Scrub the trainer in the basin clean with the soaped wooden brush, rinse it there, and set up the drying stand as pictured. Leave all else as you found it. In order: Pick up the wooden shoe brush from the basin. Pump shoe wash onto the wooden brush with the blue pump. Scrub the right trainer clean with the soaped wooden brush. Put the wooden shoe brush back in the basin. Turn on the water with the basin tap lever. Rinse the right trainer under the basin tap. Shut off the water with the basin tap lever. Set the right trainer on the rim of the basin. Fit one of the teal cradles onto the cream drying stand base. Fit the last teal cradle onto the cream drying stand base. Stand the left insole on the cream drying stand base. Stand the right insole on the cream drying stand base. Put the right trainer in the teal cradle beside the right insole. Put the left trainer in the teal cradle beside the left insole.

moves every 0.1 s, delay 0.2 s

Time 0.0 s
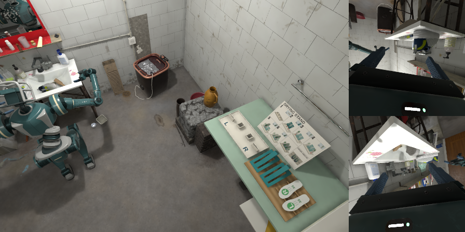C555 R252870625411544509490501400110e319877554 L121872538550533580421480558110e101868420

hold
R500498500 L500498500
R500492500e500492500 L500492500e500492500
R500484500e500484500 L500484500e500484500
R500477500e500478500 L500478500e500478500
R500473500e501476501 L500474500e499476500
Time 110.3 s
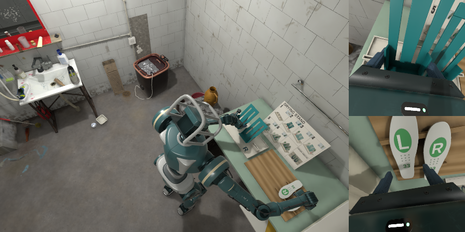C555 R705852327528595513452502588081e616797304 L635840474571561535545499410094e524826458

R506525503500502500460 L500514500
R505516502500500500460 L500519500
R503505501500500500460 L501514500
R500499499500500500460 L500507499
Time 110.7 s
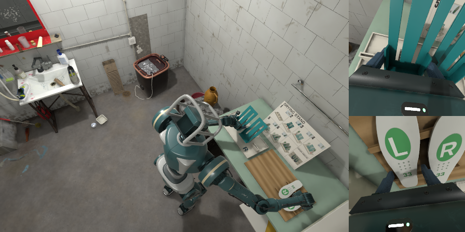C555 R708863328528595513458500591063e619801313 L635846475571561535545500410094e522827457

R499500500500500500490
R500501500500500500490
R501500500500500500490
hold
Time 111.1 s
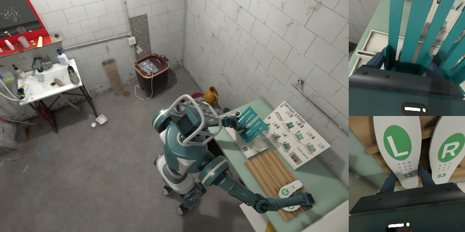C555 R708863328528595513458500591057e619801313 L635847475571561535545500410094e522827457

hold
hold
R498484509500499499500 L500503500500500500514
R495469519501499498500
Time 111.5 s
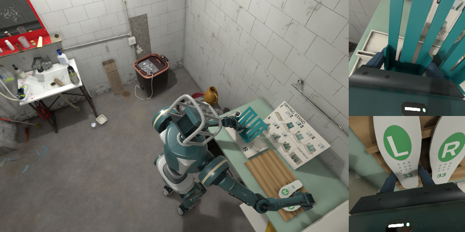C555 R708863328528595513458500591057e619801313 L635847475571561535545500410094e522827457

R490469534501499498500e493508495 L500502500
R486479545500498499500e493526519 L500499500
R483484550498495500500e494530530 L501498500
R482483549496490499500e496522528 L498496499
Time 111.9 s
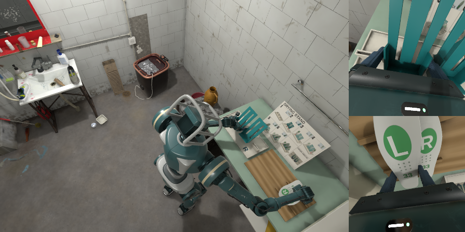C555 R704852341530594514456501590057e616805312 L635848475571561535545500410108e522828457

R481480549494482498500e498516526 L483485492
R479479549493476497500e499514528 L467473486500500500496
R478478549491471496500e501508522 L458467490499500501500
R478478548489467495500 L455468501499500502500
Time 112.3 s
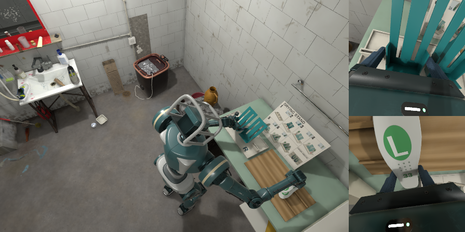C555 R697845359530594514440508580057e614812321 L631844472571560535544500410107e520828457

R478478548488466494500 L453471516499500503500
R478477548489466494500 L451473528498499504500
R478477548489466494500 L449474536498499505500
R479477547489466493500 L449474538498499505500
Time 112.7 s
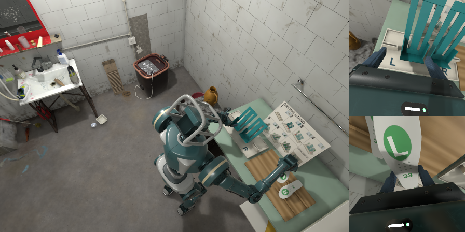C555 R686834381532594513410526535057e616812330 L609829476569564534545499411104e506832464

R479478547489467492500 L449474538498499505500
R479478547489467491500e510488519 L449474538498498505500
R478477548488467490500e511486521 L448474539498498505500
R479477547488468490500 L449473539498499504500
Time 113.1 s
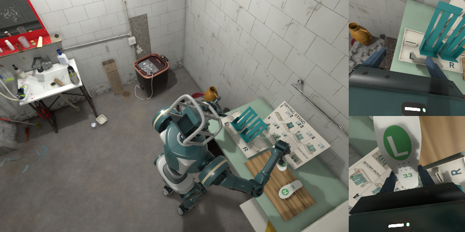C555 R677824401537592514409539484057e620808338 L588818492564569533546500411104e494828474

R479477547488468489500 L449473539498499504500
R480477547488468488500 L448473538498499505500
R479476548487469487500 L448474538498499505500e466475524
R479476548487469487500 L452475536498499504500e457466526
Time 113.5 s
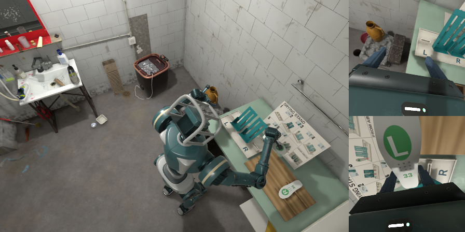C555 R668814421545588517435545438057e624802349 L566807507560574532547500412104e482822484

R479476548486470486500 L469484523499499503500e467473518
R480476548486470485500 L488493509
R480476548486471484500
R480476548486472483500
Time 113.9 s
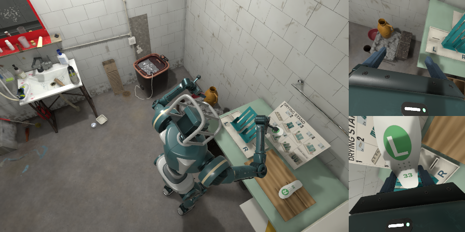C555 R659804441554581522479538410057e625794363 L552800517556576531548500412104e470812491

R479475549485472482500e496474532
R479475549485473481500e494473531
R479475549485473481500e491474531
R480477546487475482500e490476528
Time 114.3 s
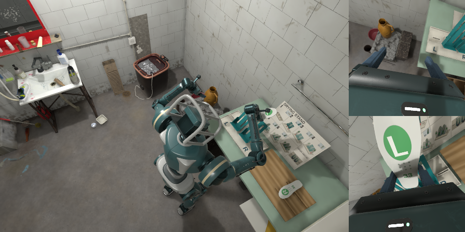C555 R651795459563573528520520404057e624786373 L553800517556577531548501412104e470812491

R487485529492484489500
R495494511497494496500
hold
R500500499500500500500
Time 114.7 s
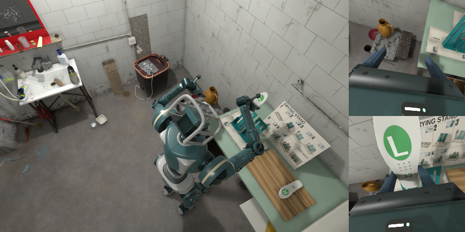C555 R644788475568564536549498413057e620776385 L553800517556576531548501412104e470812491

hold
hold
R501501500
B500504499
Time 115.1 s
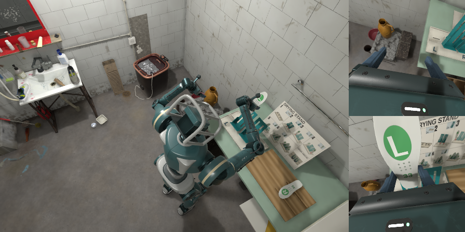C555 R644787475568564536549498413057e620776384 L553800517556576531548501412104e470812491

B501509498
B501516497
B501522496
B502528494
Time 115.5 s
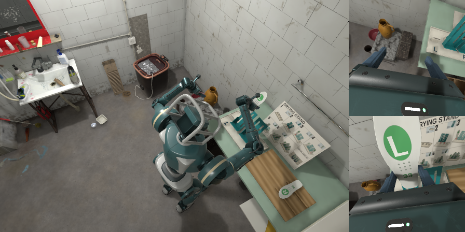C555 R643788477568564536548498413057e618776387 L552800519556577531548501412104e469812494

B502531493
B502534492
B502535492
B503536492
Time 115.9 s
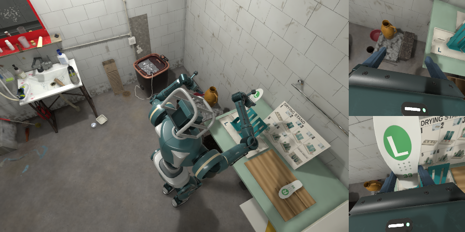C555 R637788485569564535547498412057e611776395 L547800529557577530546501411104e464812505

B503535492
R500500500 B503532493
B502528494
B501523495
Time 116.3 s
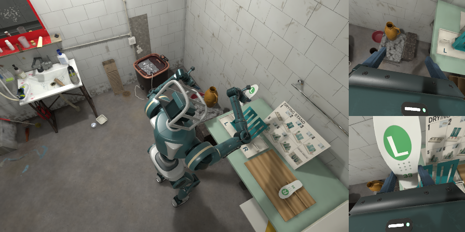C555 R631788494569564533545498410057e603776405 L542800541558577529544500410104e458812518

B501518496
B501512497
hold
hold
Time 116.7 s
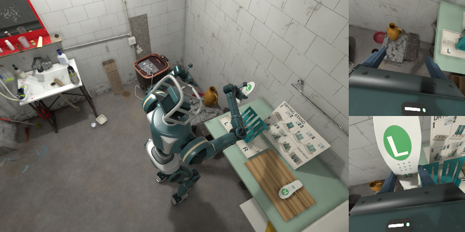C555 R628788499570564532544498410057e600776410 L539800546558576528543500410104e456812525

hold
R493527496 B500501500
R486554493
R483569491
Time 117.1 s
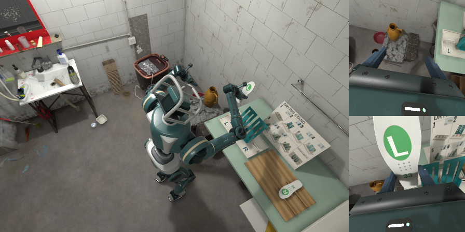C555 R627791498570564532543498410057e599779410 L539800547558576528543501410104e455812526

R486566490e496534485
R492561493e495527488
R501552499e494521493
R514541506e493514500
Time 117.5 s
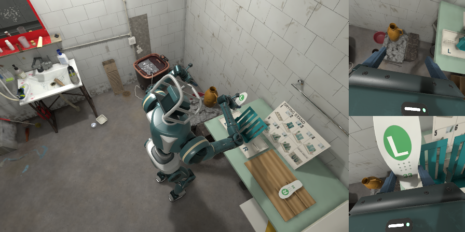C555 R621819495570564532543498410057e597793404 L539800547558576528543501410104e455812526

R522529511e494506506
R518515509
R509506505
hold
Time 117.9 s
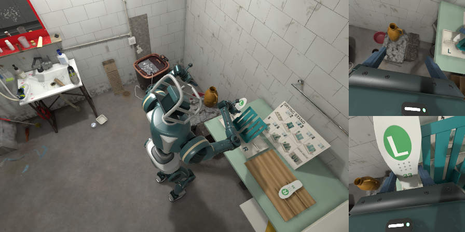C555 R628832498570564532543498410057e595797405 L539800547558577528543501410104e455812526

hold
hold
hold
hold
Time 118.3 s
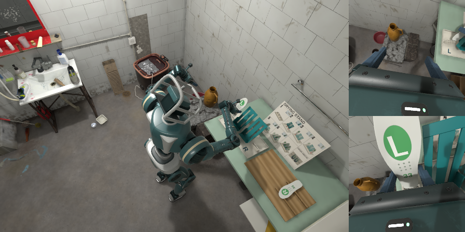C555 R629832499570564532543498410057e594797406 L539800547558576528543501410104e455812526

R501499499
hold
hold
hold
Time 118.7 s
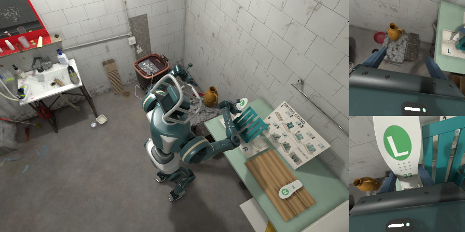C555 R629832498570564532543498410057e595797406 L539800547558576528543501410104e455812526

R498508500501499499500
R497515499
R499514499501499499500
R502507501
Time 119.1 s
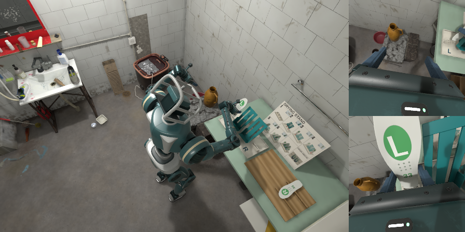C555 R628835498570563533544499410057e594799405 L539800547558576528543501410104e455812526

R503504502
R502503502500500499500
R499501500502500494500
R496500497505500489500
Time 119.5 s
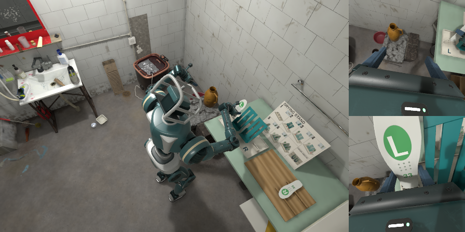C555 R629837499570563534545499410057e594800405 L539800547558576528543501410104e455812526

R493500495507500486500
R491500495508500485500
R490501495508500485500e496510494
R490502495507500487500e496509496
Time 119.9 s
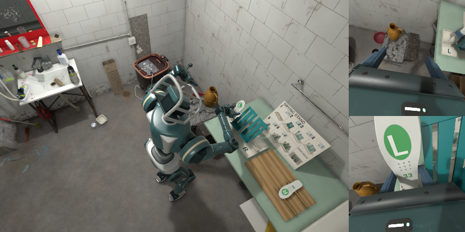C555 R626837497580545539544499410057e593804401 L539800547558576528543501410104e455812526

R493501497504500492500e497506499
R497500499501500497500
hold
hold
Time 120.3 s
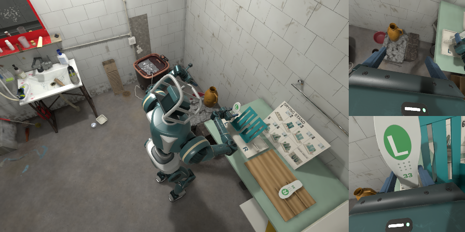C555 R624838496585532542544499410057e591807400 L539800547558576528543501410104e455812526

R500507500
R500514500
R499518500
R500516500
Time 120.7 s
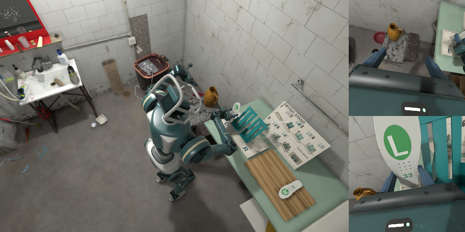C555 R624839496585532542544499410057e591807400 L539800547558576528543501410104e455812526

R500511500
hold
hold
hold
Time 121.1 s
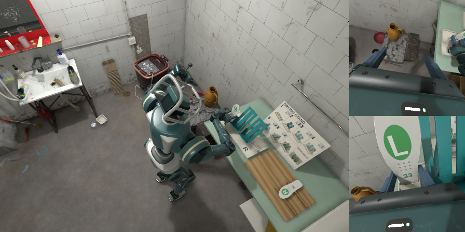C555 R624845496585532542545499411057e589809401 L539800547558576528543501410104e455812526

R500501500500501500521
hold
R500500500500500501500
hold
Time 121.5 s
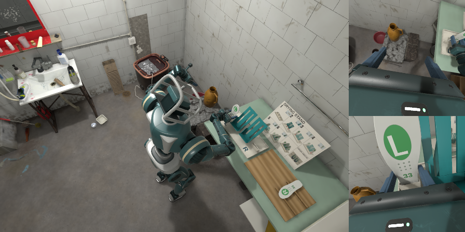C555 R624845496585532542544499410066e589810401 L539800547558576528543501410104e455812526

R501499498500500500500
R498498496
R482493488e503501492
R467487478501502500505e504503486
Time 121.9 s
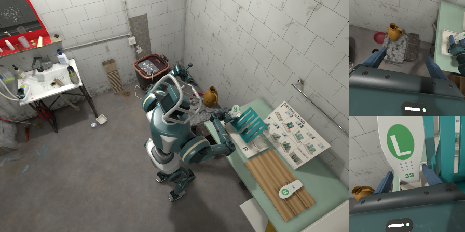C555 R623844496585532543545500411077e589809400 L539800547558577528543501410104e455812526

R470486467503506503500
R485490458505512507500
R505495448507518512500
R520498440510523516500e506504466
